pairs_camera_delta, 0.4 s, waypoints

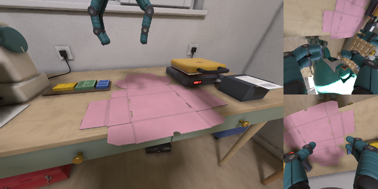R -44 -142 235, 0 85 53, -100 0 0, 79, tips 0 -49 145, 12 48 147, -12 48 147. L -277 -139 163, 56 73 39, 80 -60 -1, 46, tips 0 32 130, 12 -31 131, -12 -31 131. Base. Head 0 31. Camera 987, 0 -85 -52

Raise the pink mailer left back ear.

R: position x=+0 y=+0 z=+0 grip=+1 thumb thumb_x=+0 thumb_y=+0 thumb_z=+0 | L: position x=+115 y=+28 z=+91 rotation rx=-6.5 ry=+2.8 rz=-2.5 grip=+1 thumb thumb_x=+0 thumb_y=+0 thumb_z=+0 index index_x=+0 index_y=+0 index_z=+0 middle middle_x=+0 middle_y=+0 middle_z=+0 | base forward=+0 left=+0 turn_left=+0.0
